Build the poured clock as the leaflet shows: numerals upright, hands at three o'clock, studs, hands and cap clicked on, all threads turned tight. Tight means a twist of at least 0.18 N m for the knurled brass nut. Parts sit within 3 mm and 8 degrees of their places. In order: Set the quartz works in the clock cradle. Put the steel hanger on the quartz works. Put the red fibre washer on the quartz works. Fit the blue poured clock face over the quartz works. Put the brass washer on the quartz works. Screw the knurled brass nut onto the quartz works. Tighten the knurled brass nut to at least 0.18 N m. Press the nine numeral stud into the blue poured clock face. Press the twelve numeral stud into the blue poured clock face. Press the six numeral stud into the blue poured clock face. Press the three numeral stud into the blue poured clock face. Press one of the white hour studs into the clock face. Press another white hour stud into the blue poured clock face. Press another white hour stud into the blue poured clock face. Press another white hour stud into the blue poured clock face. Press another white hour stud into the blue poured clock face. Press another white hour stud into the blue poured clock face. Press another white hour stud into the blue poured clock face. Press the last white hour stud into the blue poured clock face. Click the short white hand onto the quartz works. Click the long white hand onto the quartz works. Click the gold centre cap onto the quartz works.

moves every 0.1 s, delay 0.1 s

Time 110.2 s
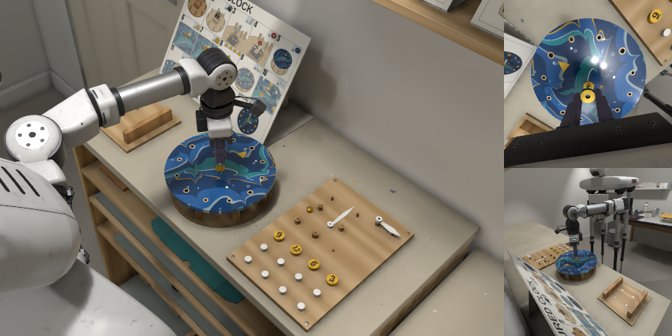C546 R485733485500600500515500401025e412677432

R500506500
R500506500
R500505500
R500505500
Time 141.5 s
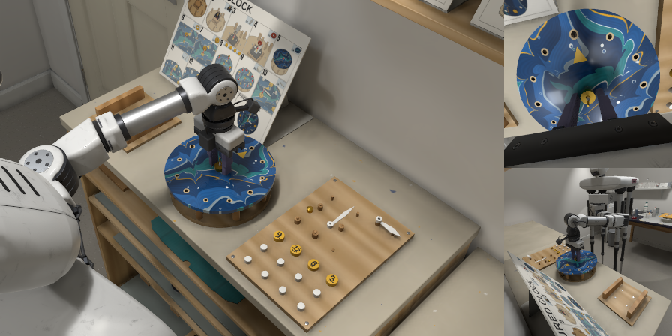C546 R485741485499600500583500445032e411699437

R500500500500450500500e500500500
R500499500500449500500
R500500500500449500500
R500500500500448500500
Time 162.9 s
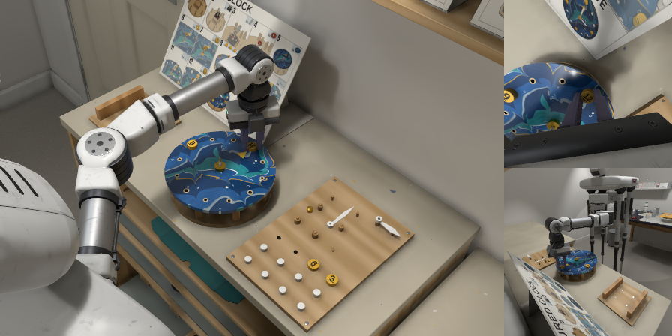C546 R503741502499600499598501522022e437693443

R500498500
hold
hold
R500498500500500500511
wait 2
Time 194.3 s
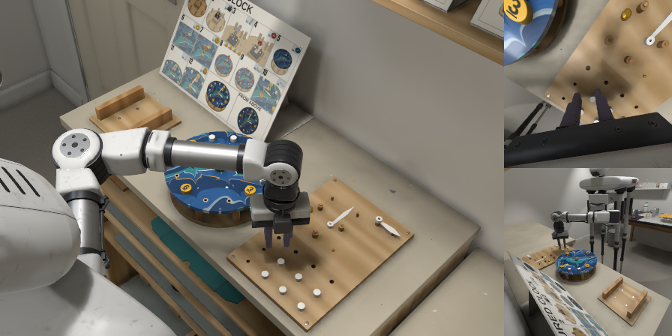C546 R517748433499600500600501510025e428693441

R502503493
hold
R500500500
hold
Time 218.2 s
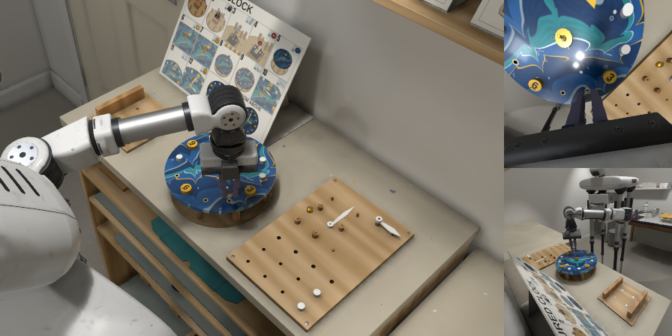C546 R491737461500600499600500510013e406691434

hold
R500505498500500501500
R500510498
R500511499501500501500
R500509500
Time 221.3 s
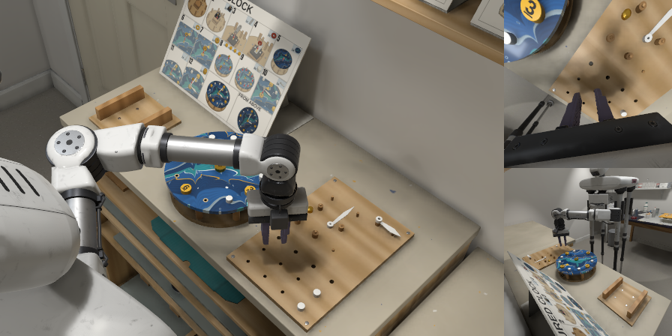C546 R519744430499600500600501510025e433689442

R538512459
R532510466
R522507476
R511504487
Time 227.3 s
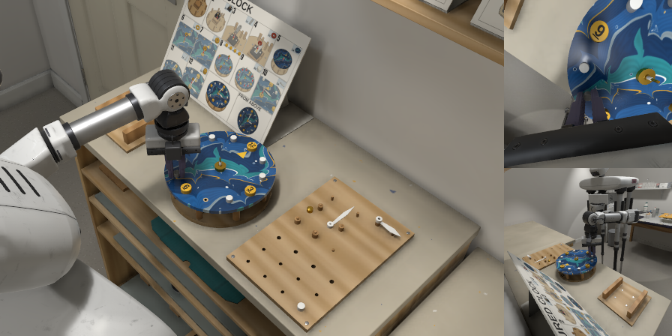C546 R461741479499600499600501510013e391696426

hold
hold
R500495500
R500486500
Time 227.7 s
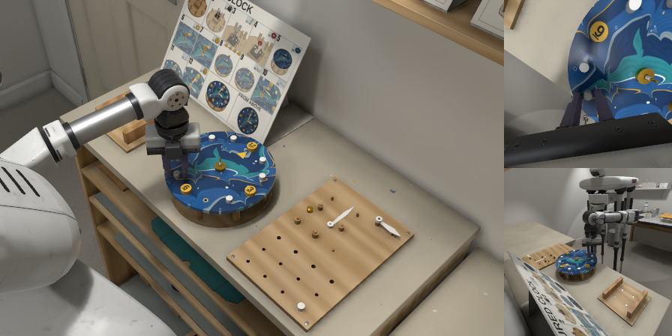C546 R461740479499600499600501510025e391695426

R509484490e502486499
R523492474e503488500
R535500461e506493503
R542503454
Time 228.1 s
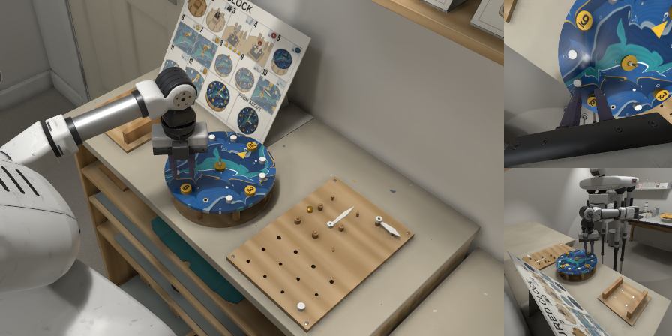C546 R470736469499600499600501510025e393691426

R544505451500500499500
R544507451
R544508451
R544510451
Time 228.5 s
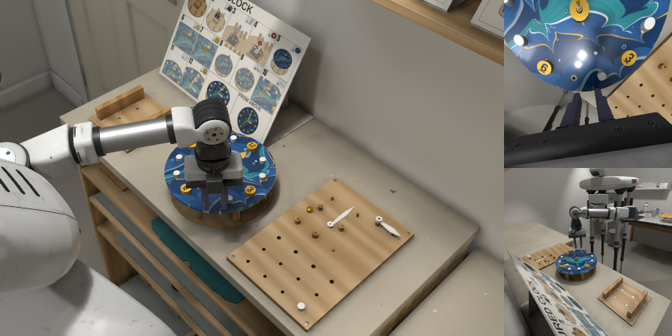C546 R489739448499600500600501510025e401689431

R544511451
R544511451
R544512451
R543512451
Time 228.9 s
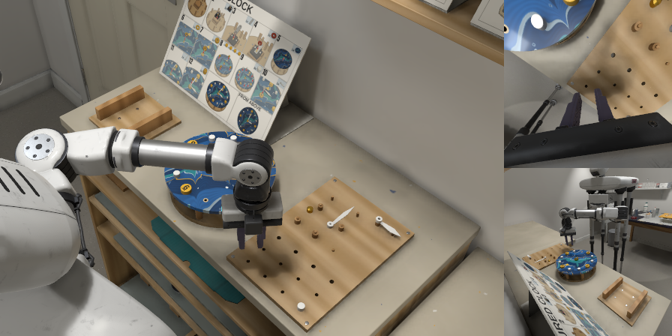C546 R507744427499600500600501510025e419688438

R542511453
R541511455
R534509462
R524506473
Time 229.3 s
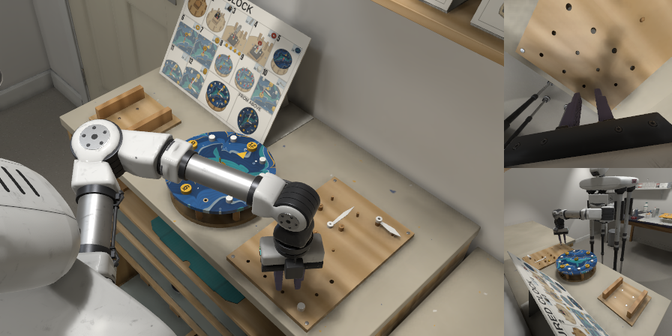C546 R524748409499600500600501510025e441686442

R513503485
R505502495500500499500
hold
hold
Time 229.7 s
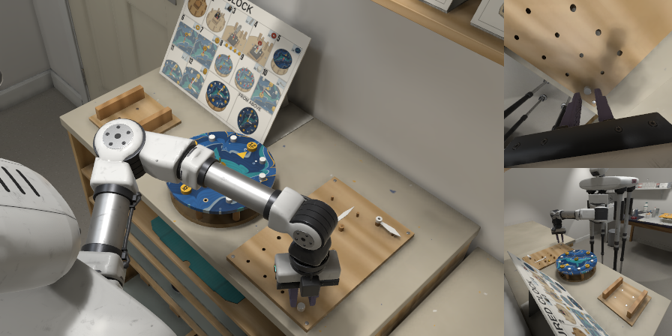C546 R527749405500600500600500510025e446687442

R500499500
hold
hold
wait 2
R499507500
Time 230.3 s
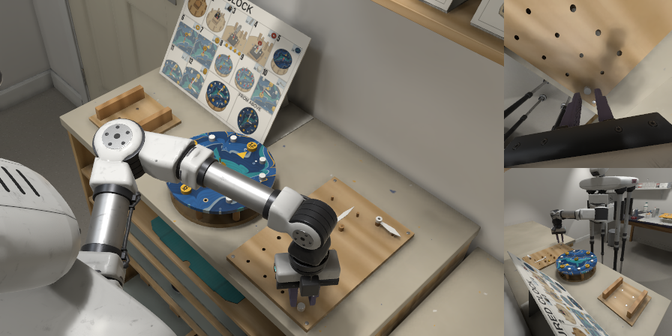C546 R527749405500600500600500510025e446687442

R499513500
R500514500
R500510500499500500481
R500505500
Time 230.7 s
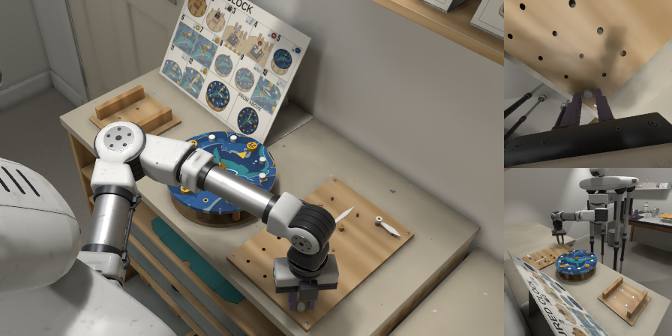C546 R527754405500600500600500510025e446689442

R500501500500500500500
R500500500
hold
hold
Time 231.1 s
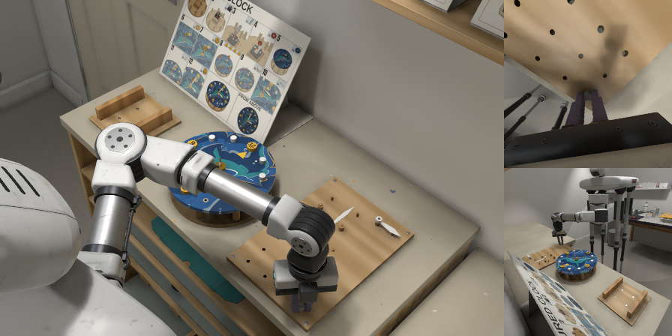C546 R527755405500600500600500510013e446689442

R500499500
R500490500
R498482502
R487482515
R475487529
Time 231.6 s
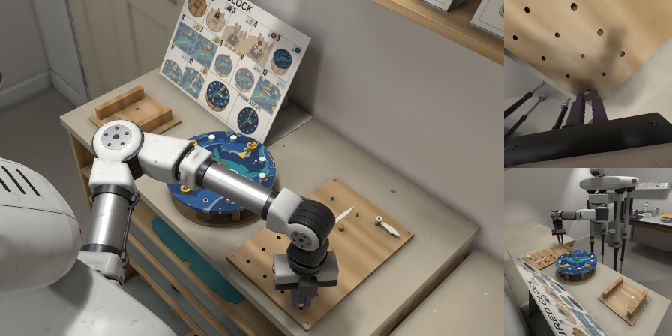C546 R525749407500600500600500510013e442687442

R466489539
R463489543
R462489544
R462488544
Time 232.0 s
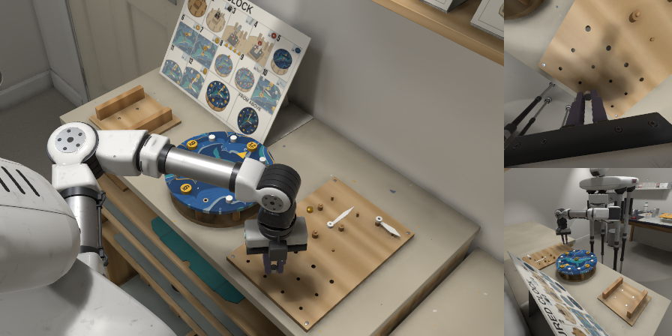C546 R510744425500600499600500510013e421688439

R462488544
R462488544
R461489544
R462491544
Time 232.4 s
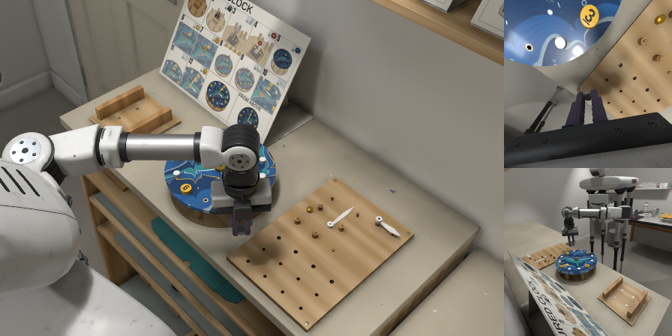C546 R494739444500600499600500510013e405689433

R464494542
R467496538
R475498528
R485499517
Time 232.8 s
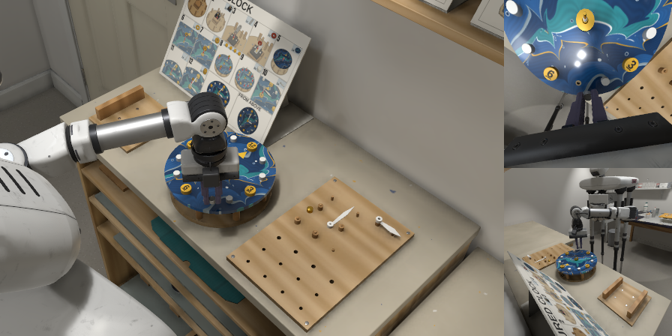C546 R479737460500600499600500510013e396690428

R494500508
hold
hold
hold
hold
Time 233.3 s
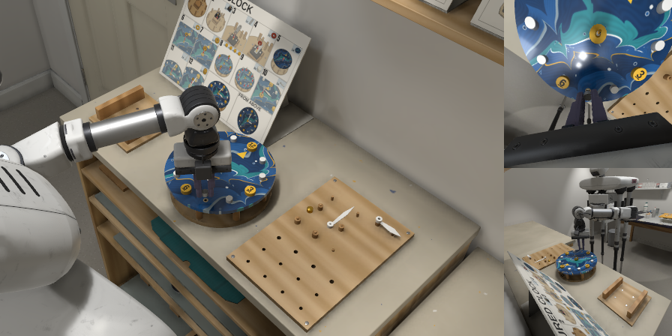C546 R478737461500600499600500510013e396690428

hold
R500501500
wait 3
R500504499
R501508499500500501500
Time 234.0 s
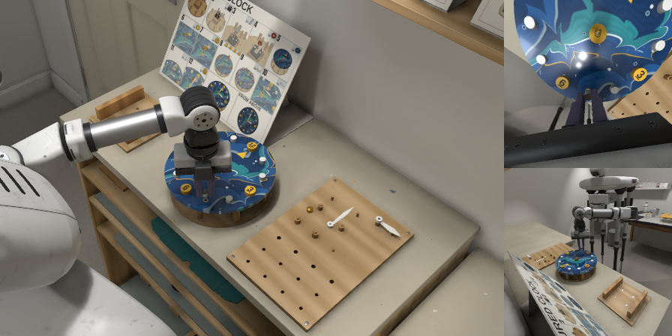C546 R478737461500600499600500510013e396691428

R500509500
R500509500
R500510500
R500511500
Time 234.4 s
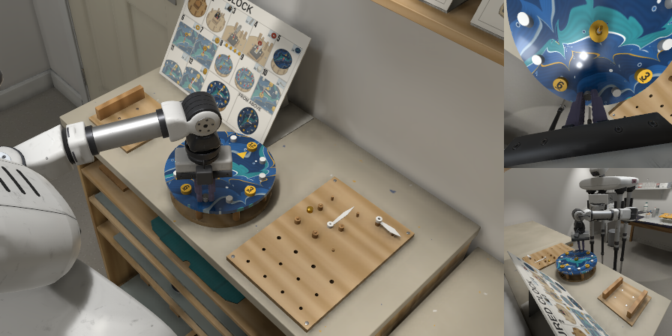C546 R478741461499600499600501510013e396692428

R500510500
hold
R500504500
R500499500
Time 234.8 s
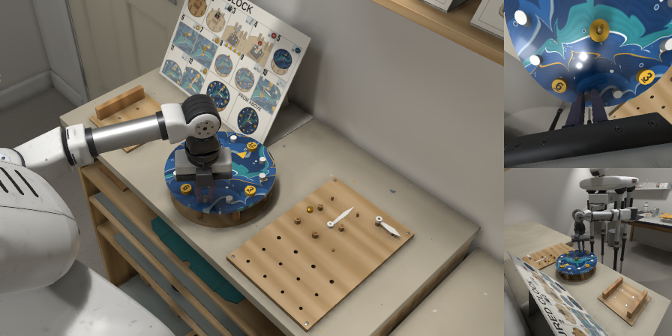C546 R478741461499600500600501510013e396692428

R500498500
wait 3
R500499500500500500512
hold
hold
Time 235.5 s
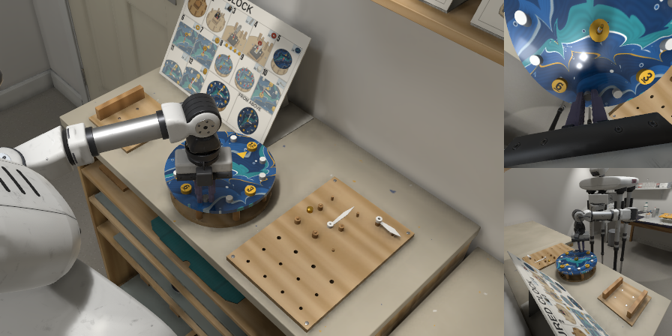C546 R478741461499600499600501510013e396692428

hold
hold
hold
hold
R500493500
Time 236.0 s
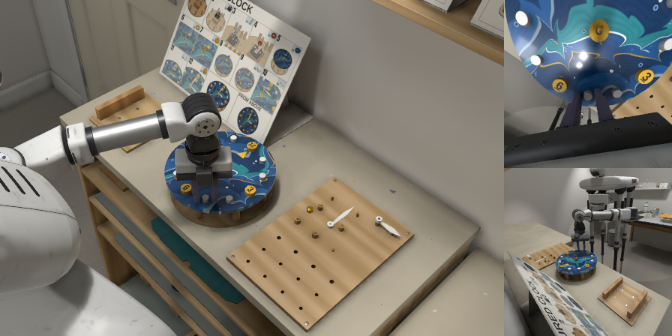C546 R478741461499600499600501510025e396692428

R501484499
R516485499500499500500
R536493499500497500500
R553500498500496500500
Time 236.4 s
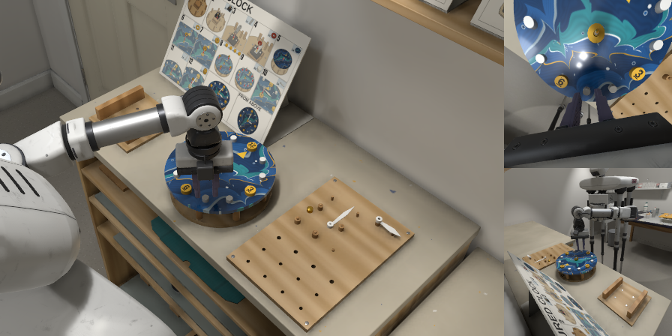C546 R483736461499600499599501511025e402689431

R560502498500495500500
R562503498500495500500
R562505498501494499500
R562507498501494499500
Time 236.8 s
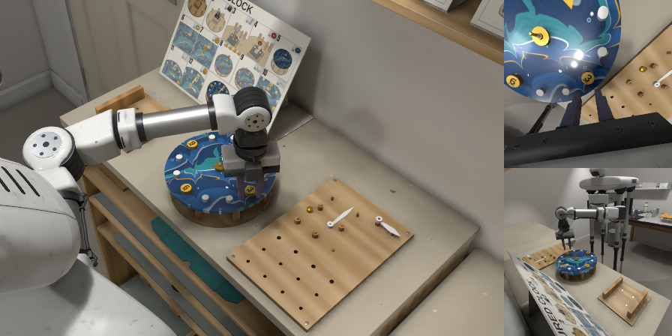C546 R508737460499600499598502518025e425687440

R562508498501495499500
R562509498500495499500
R562510498500494499500
R562510498501494500500
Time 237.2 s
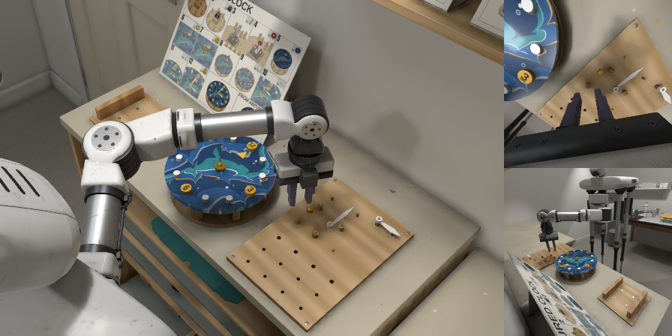C546 R535740459499600499596501526025e450689442

R562510498501495500500
R560509499501495499500
R556509499501494499500
R544507499501495499500
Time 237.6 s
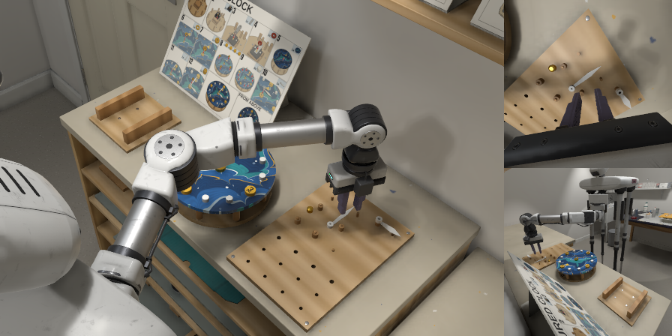C546 R561744458499600500594501534025e477692437

R529505500501496499500
R515502501501497499500
hold
hold
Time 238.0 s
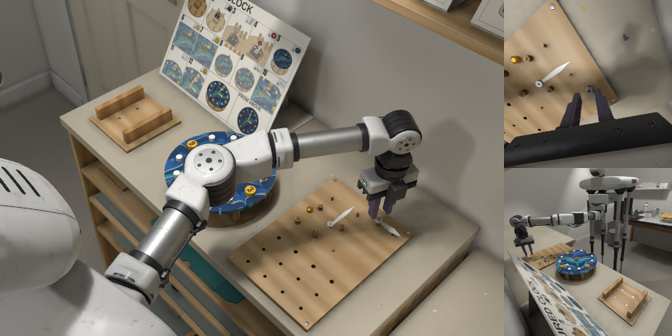C546 R572746458500600500592500539025e485693433

hold
hold
hold
R500507500499502501500
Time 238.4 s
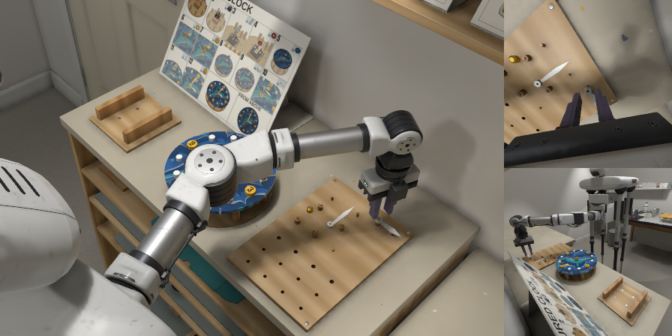C546 R572746458500600500592500539025e485693433

R500514499499503501500
R501515499
R500510500500501500475
R500505500
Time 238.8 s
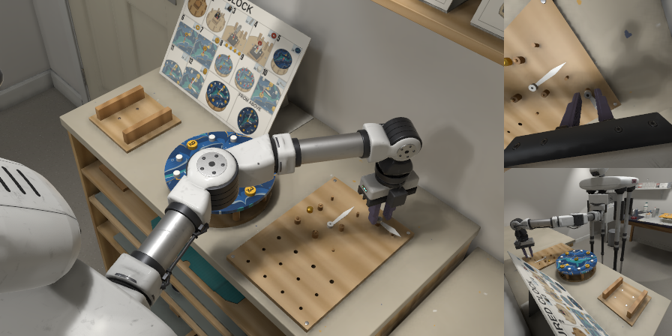C546 R572751457499600500593501536025e486696433

hold
hold
hold
hold
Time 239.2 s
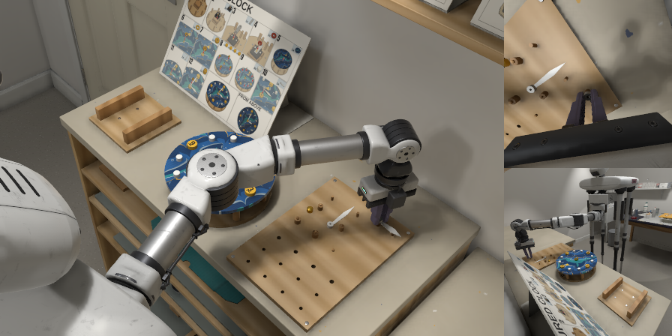C546 R572752458499600500593501536012e486696433

R500498500
R500490500
R497482501
R480482506
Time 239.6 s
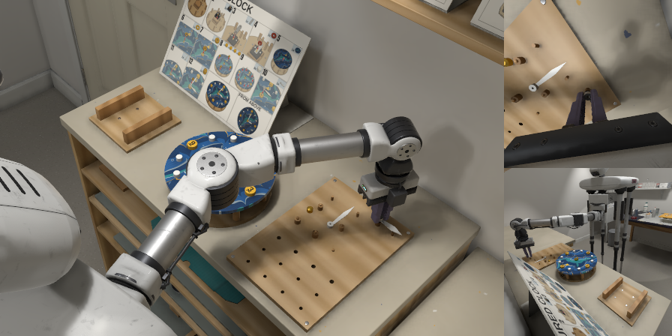C546 R572748458499600499593501536012e485694433

R461486513
R449488517
R444487518
R442487518
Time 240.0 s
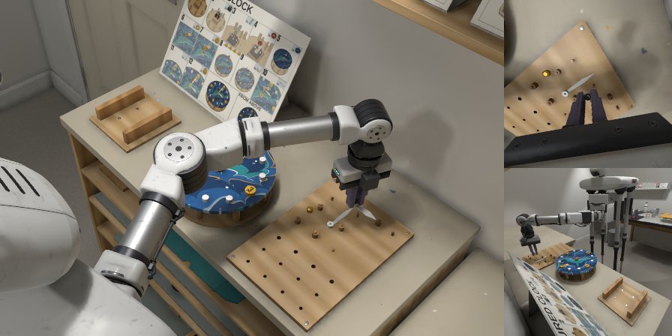C546 R552742464500600500593500536012e466690440

R442487518
R442487518
R442487518
R442487518
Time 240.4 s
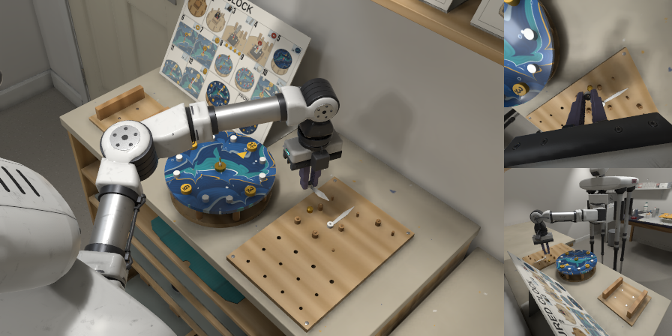C546 R524736473500600500593500536012e443687442

R442488518
R442488518
R442490518
R445493517
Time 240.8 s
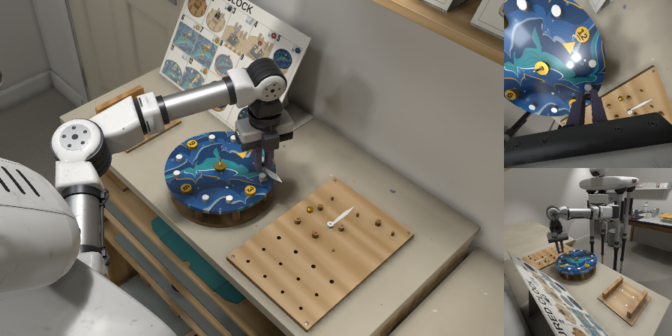C546 R502731480500600500593501536012e423685439

R450497516
R463500512
R476501507
R489501503
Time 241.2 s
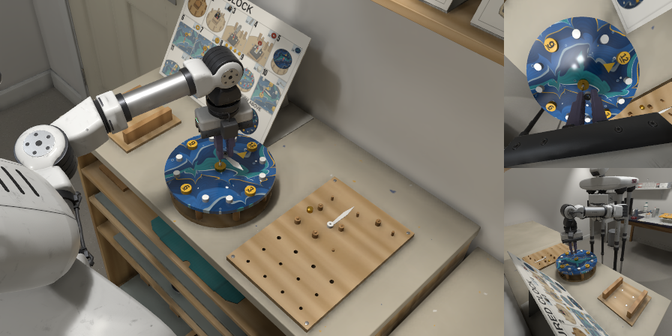C546 R486731485500600499593501536012e412685435

hold
hold
hold
R501501500500499500500
R501503500
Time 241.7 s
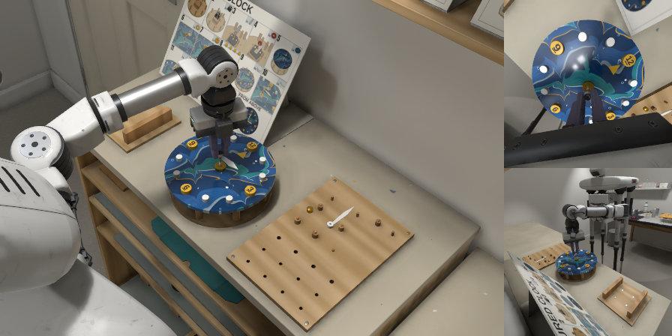C546 R485731485499600499593501537012e412685435

R501504500500499500500
R500505500
R500506500
R500506500
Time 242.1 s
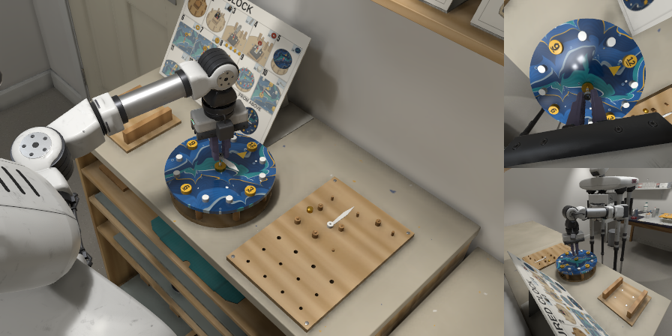C546 R485733485499600499593501538012e412686435

R500506500
R500506500
R500506500
R500505500
